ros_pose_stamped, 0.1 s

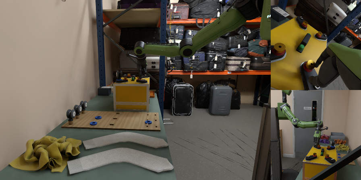R 428 -652 240, -3 1 -100, -47 -88 1, 16, tips 15 25 124, 15 69 125, 7 44 74, -10 40 66. Base. Camera 818 463 391, -29 -93 -20, -95 30 0
pose: {position: {x: 0.4283, y: -0.6518, z: 0.2404}, orientation: {x: -0.970, y: 0.243, z: 0.016, w: 0.001}}
gripper: {position: 0.0163}
thumb: {thumb_x: 0.0154, thumb_y: 0.0250, thumb_z: 0.1240}
index: {index_x: 0.0149, index_y: 0.0689, index_z: 0.1253}
middle: {middle_x: 0.0066, middle_y: 0.0437, middle_z: 0.0743}
ring: {ring_x: -0.0098, ring_y: 0.0403, ring_z: 0.0659}
base: {forward: 0.0000, left: 0.0000, turn_left: 0.000}

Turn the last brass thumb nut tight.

pose: {position: {x: 0.4220, y: -0.6733, z: 0.2392}, orientation: {x: -0.970, y: 0.243, z: 0.016, w: 0.001}}
gripper: {position: 0.0149}
thumb: {thumb_x: 0.0156, thumb_y: 0.0250, thumb_z: 0.1240}
index: {index_x: 0.0149, index_y: 0.0653, index_z: 0.1249}
middle: {middle_x: 0.0065, middle_y: 0.0438, middle_z: 0.0743}
ring: {ring_x: -0.0097, ring_y: 0.0402, ring_z: 0.0660}
base: {forward: 0.0001, left: 0.0000, turn_left: 0.000}
